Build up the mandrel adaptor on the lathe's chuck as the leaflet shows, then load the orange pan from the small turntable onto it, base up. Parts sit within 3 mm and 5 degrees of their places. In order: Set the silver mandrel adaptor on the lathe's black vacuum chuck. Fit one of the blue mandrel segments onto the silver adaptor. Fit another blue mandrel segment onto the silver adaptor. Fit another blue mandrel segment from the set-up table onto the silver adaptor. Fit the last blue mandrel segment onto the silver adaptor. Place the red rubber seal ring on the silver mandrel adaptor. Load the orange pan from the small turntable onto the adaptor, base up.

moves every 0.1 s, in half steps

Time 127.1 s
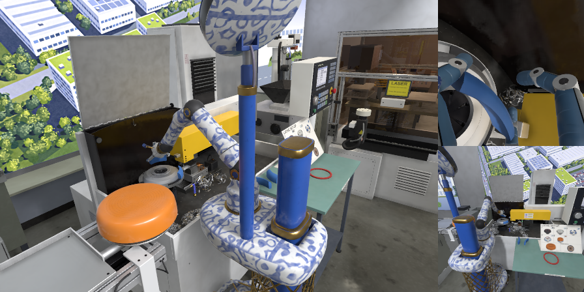C521 R395656628459549577565457563079t500437646i515508640m448532645e466570539

R512508570495552497500e436562486
R511516560495546497500e464564521
R513530556495538497500
R512538551497526498500
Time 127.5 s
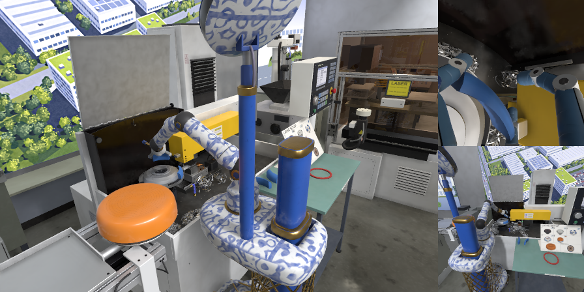C521 R398660642486553583581458541079t500437646i515508640m448532645e457584541

R505544542498516499500
R501542533
R498538522500502500500
R500528512
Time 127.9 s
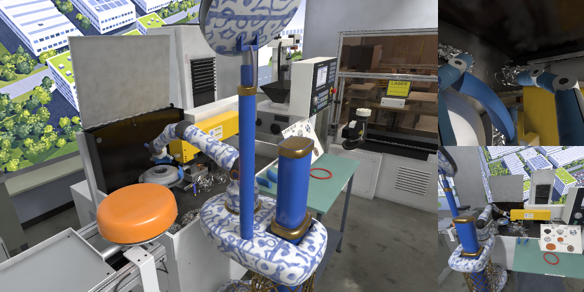C521 R399669649493554584584458535079t500437646i515508640m448532645e455595548

R500516504
R500506500
hold
hold
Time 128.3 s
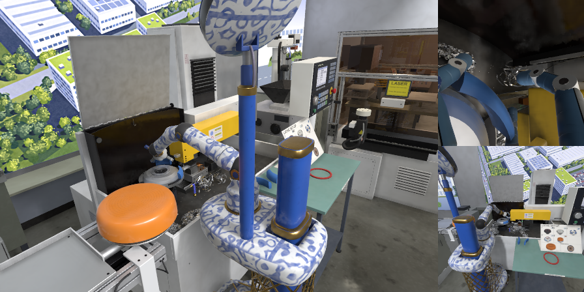C521 R399671650492554584584458535079t500437646i515508640m448532645e455597548

hold
hold
R500500500499498502500
R502506501496496507500
R502510501494494510500
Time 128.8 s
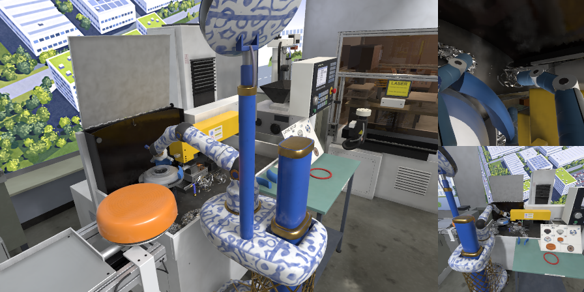C521 R399672650490555583584460537079t500437646i515508640m448532645e455597549

R503510499493494512500
R501510498493494512500
R502510501493494512500
R502508501495496509500
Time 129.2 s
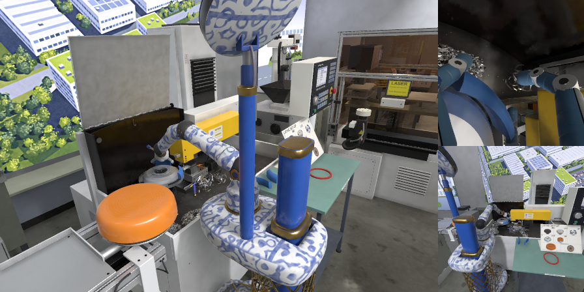C521 R399674650482558580585469542079t500437646i515508640m448532645e457595549

R500510500
R498510499499498502500
R498510499
R501510498
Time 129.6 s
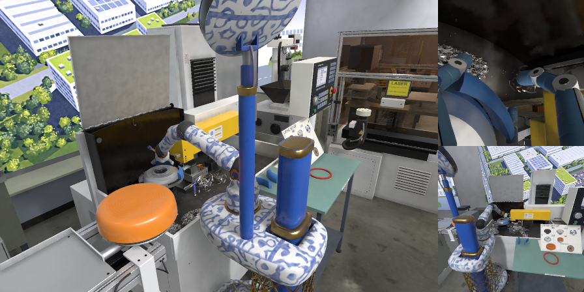C521 R398676650479558579585472544079t500437646i515508640m448532645e457596550

R501510498
R500510500
R500510500
R502498501
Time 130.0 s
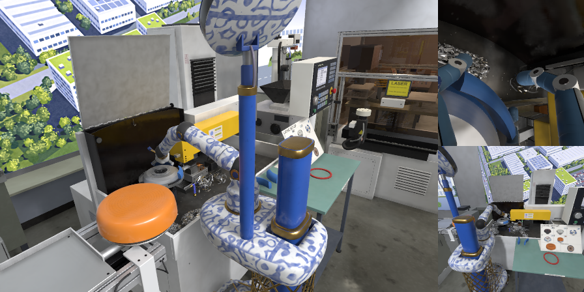C521 R398678649479558579585471544078t500437646i515508640m450533645e456597550

Rt501527499i500501501m526464496
hold
hold
hold
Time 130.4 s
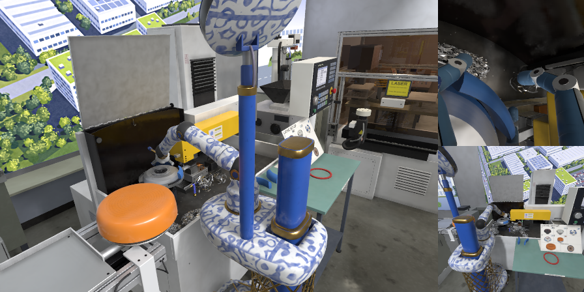C521 R399678649479558579585472544079t500437646i516509641m449533645e456596550

hold
R503498502500504500500
R507496504500506500500t501526499i501500500m525465496
R507498504501506498500
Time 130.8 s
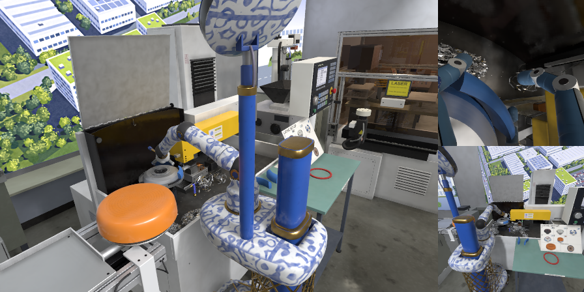C521 R399677650482558579587472541079t500436646i516509641m449532646e457597550

R505500503499504497500
R501502503501504494500
R499504502502502489500t501527499i499499499m527466495
R496506500500500488500
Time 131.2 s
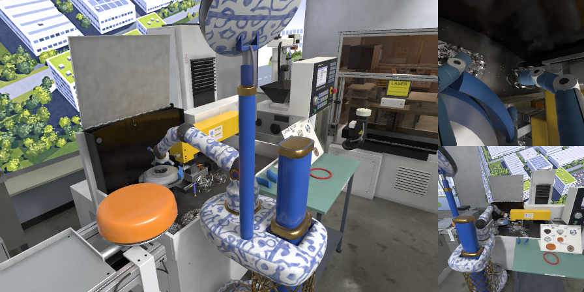C521 R399678650487559580586466539080t500435645i516509641m449531646e456599551

R496504500502498489500
R494504499501496491500
R493504496501496491500
hold
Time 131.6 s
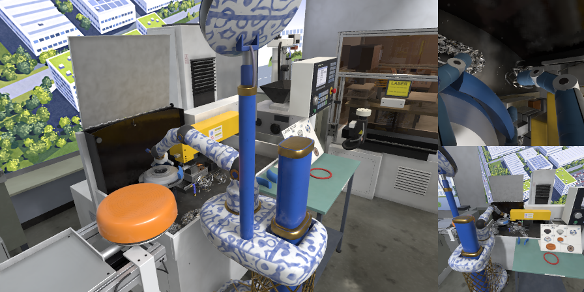C521 R398679650489559580583461540079t500436645i516509640m449531645e456601552

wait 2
R500500500
R500502500
hold
Rt501520501m524476498
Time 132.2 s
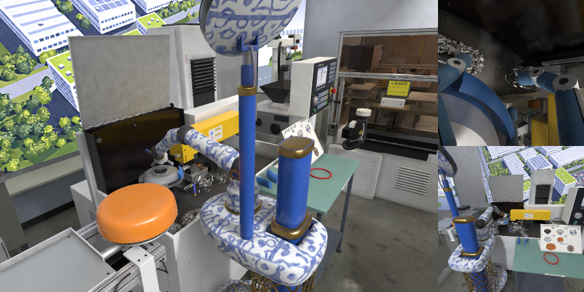C521 R398679650489559580582460540079t500435645i516509640m449532646e456602552

Rt500507501m508492501
Rt500499500m499499501
Rt500499500i501501500m498499501
Rt500499500i502501501m499498501
Rt500499500i503502500m499498500
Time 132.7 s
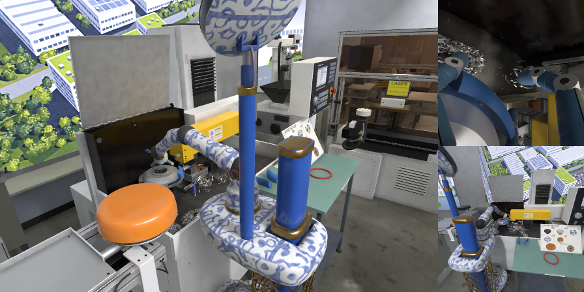C521 R398679650489559580583461540085t500432645i517509641m446535646e456602552

Rt500497500i508505502m497499500
Rt500494500i521512504m491502500
Rt500489500i531518505m485505500
Rt500493501i531518504
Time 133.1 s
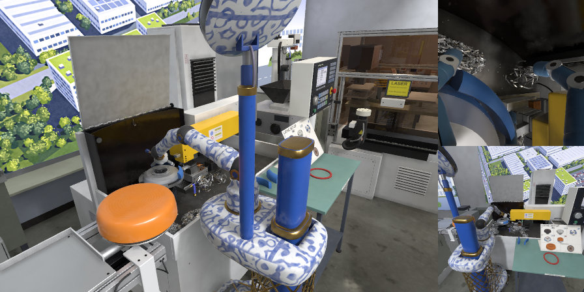C521 R398680650489559580583461540119t500422645i541524646m433539646e456602552

Rt500500501i523513501m497501500
Rt500505501i513507500m504498501
Rm506497501
Rt500503500m505497500
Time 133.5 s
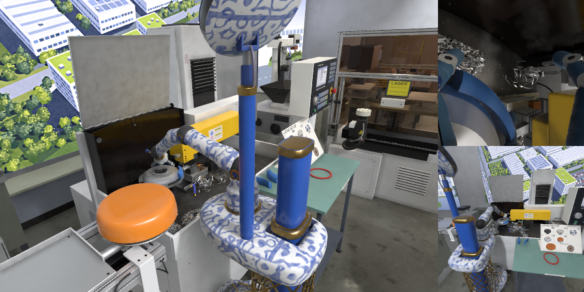C521 R398679650489559580583461540128t500426646i559534647m436537647e456602552

Rt500503500i501501500m504498500
Rt500504500m504498500
hold
R500498500t500497500i505503500m497502500
R500492500t500490500i509506500m492505500
R500484500t500490501i510506500m490506500
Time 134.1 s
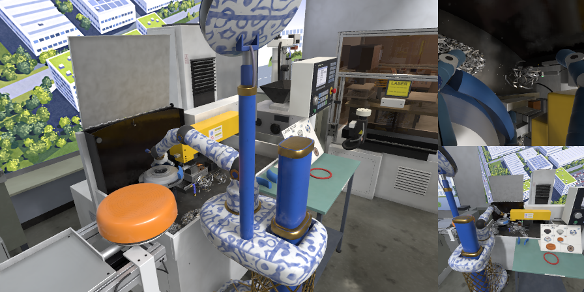C521 R398679650489559580583461540133t500425646i565537647m435538647e456601552

R502468497t500493500
R502450492t500497500
R511438481
R523436469
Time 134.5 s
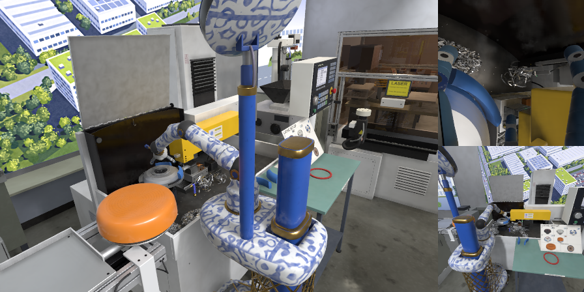C521 R399670648489559580582461541142t500418647i571541647m429542646e458593550

R540444452
R560458438
R582474428
R595488421
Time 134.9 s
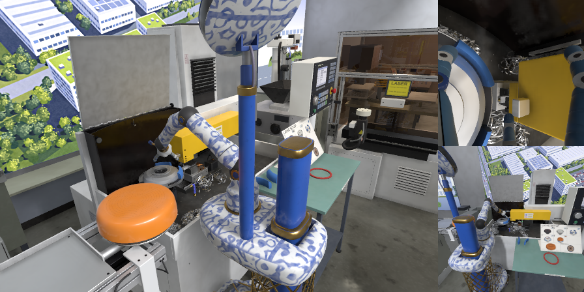C521 R411661635488559580583461541142t500418647i571541647m429539647e462574539

R599498415
R599502415
R591502424
R578502435500502500500
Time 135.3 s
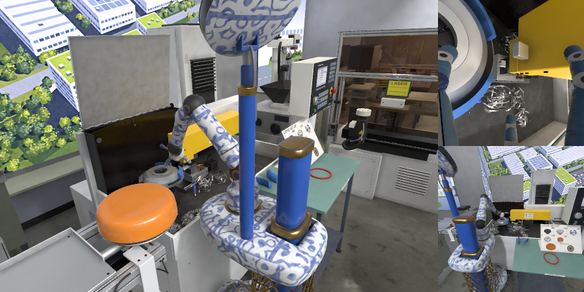C521 R431660618488559580582461541142t500418647i571541647m429541647e471560529

R555504454
R535502472
R517502487
hold
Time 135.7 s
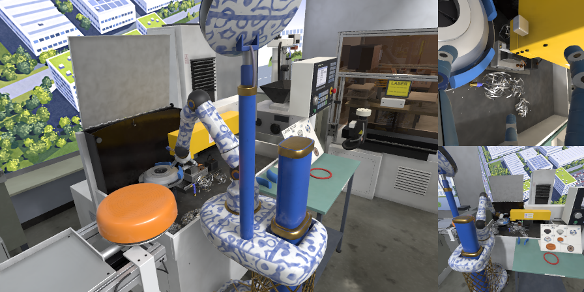C521 R439661611488559580583461541142t500418647i571541647m429541647e475556527

hold
hold
B499500500
B491499500
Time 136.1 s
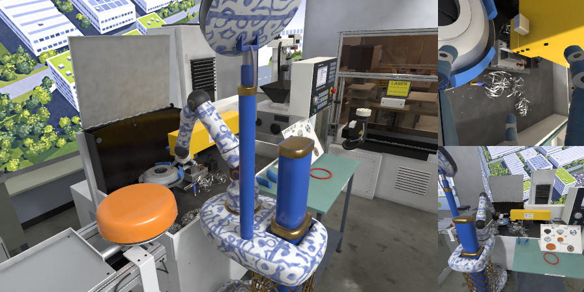C521 R439661611489559580583461540142t500418647i571541647m429541647e475556527

B476498501
B461498501
B452497501
R501498498 B450497501
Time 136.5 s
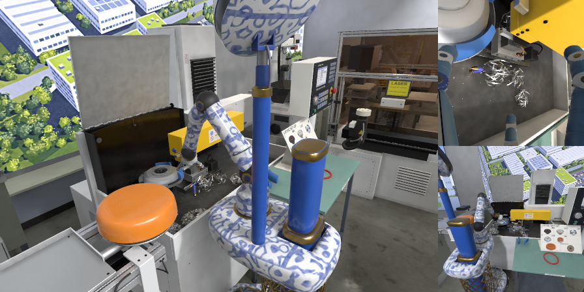C521 R451661602489559580583461541142t500418647i571541647m429541647e487556518

B456497501
B468498501
B484499500
hold
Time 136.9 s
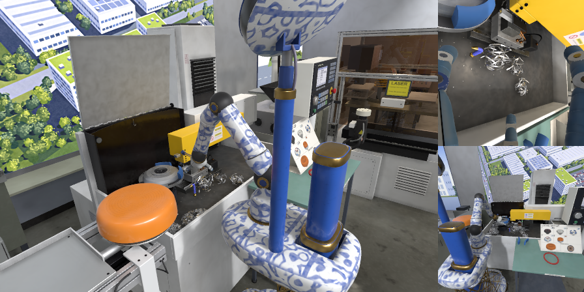C521 R462660594488559580583461541142t500418647i571541647m429541647e498556510

hold
hold
hold
hold
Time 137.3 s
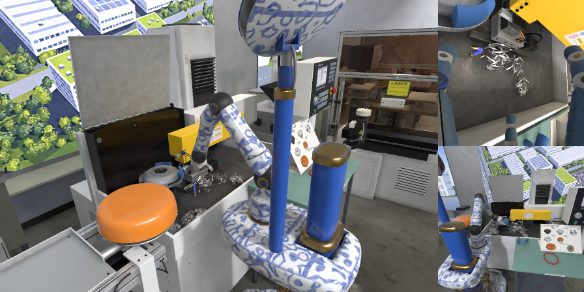C521 R462661594488559580583461541142t500418647i571541647m429541647e498556510

R511502509500504500500
R527502518500510500500
R549506531500520500500
R571510542501528498500
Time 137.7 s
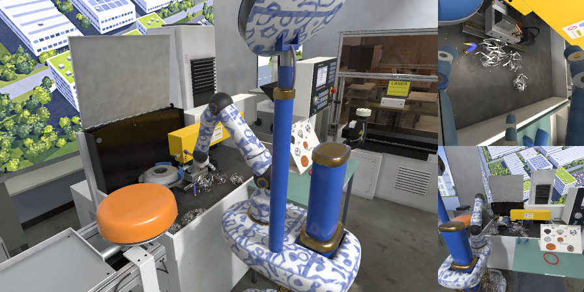C521 R468662598495559581585461534142t500418647i571541647m429541647e498557512

R592512552501534498500
R606512556503540499500
R614512551503542499500
R617514546501542498500
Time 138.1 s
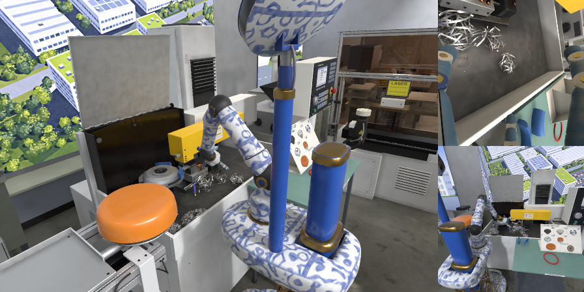C521 R490664609517558580591460509142t500418647i571541647m429541647e497561518

R621514539501542498500
R624514534504544498500
R625516525504544498500
R624514518501544498500
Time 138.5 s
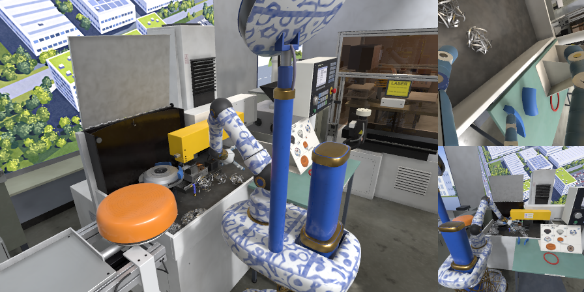C521 R517668616542556571589459480142t500418647i571541647m429541647e498566527

R622514509501542498500
R625514504501544498500
R625516497501544498500
R623516489501542498500
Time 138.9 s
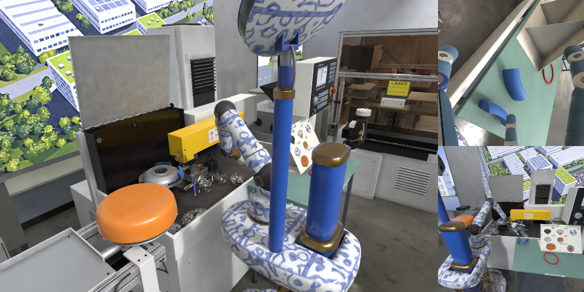C521 R544671617563556554578459452142t500418647i571541647m429541647e503571536

R610512483501538498500
R594510483501534498500
R567508489501526498500
R543506490499516497500
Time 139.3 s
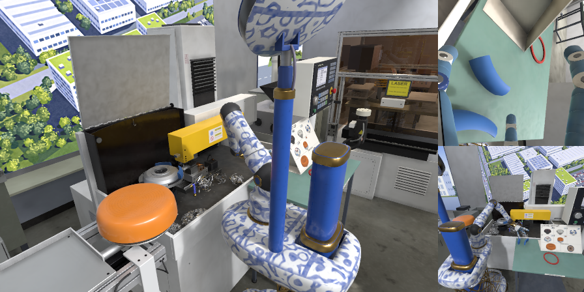C521 R565674614575555538563458435142t500418647i571541647m429541647e509574543

R519502495498508499500
hold
hold
hold
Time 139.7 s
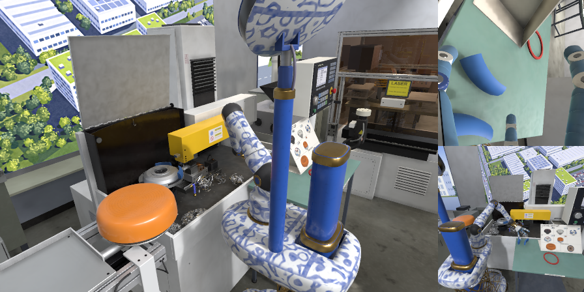C521 R567674613576555534561458433142t500418647i571541647m429541647e510575544

R503508502
R510518503
R517532507
R522542510503500499500
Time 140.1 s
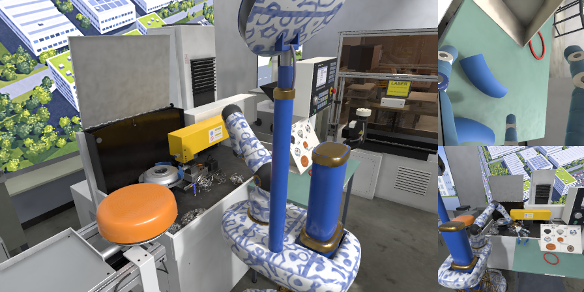C521 R569678614576555534560458433142t500418647i571541647m429541647e510578546

R529550515
R531550514
R526540511
R518528508
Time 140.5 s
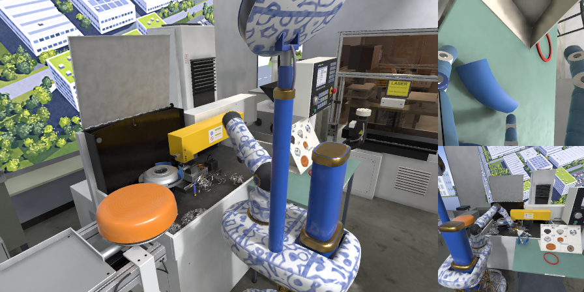C521 R575688617577554534560458432142t500418647i571541647m429541647e510587552

R513516505
R508510502
hold
hold
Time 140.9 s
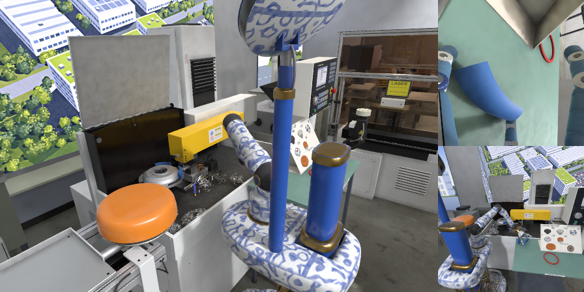C521 R577690617577554535560458432142t500418647i571541647m429541647e511590553

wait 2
Rt500503500i498499500m502498500
Rt500509500i493496500m507496500
Rt500512500i491494500m510494500
Rt500510499i491495499m509495499
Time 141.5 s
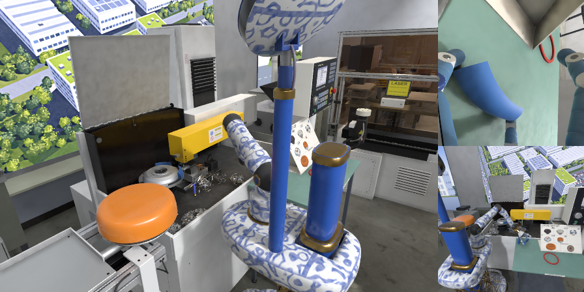C521 R577690617577554535560458432127t500429647i562536647m438536647e511590553

Rt500507499i492495499m509495499
Rt500505500i491495500m510494500
Rt500505500i490494500m501500500
Rt500493501i490494500
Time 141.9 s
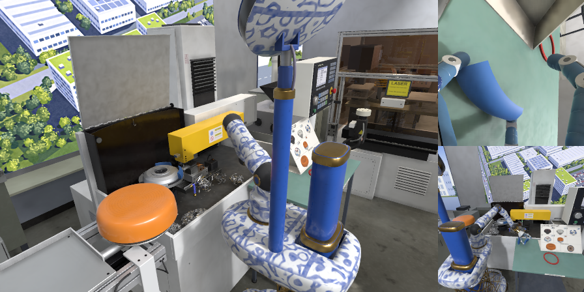C521 R577690617577554535560458432112t500434646i551529647m443534646e511590553

Ri490494500
Rt500507501m509494501
Rt500528500i477487496m530482499
Rt500542496i462478487m546472491
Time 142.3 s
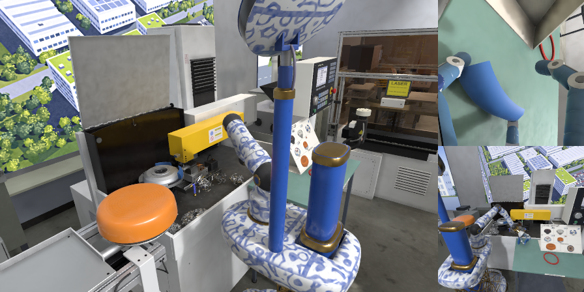C521 R577690617577554535560458432092t500436647i532518645m451536646e511590553

Rt500542494i462478483m548467486
Ri478488489m540460486
Ri496498500m531454488
Rt500533496i507504508m525452491
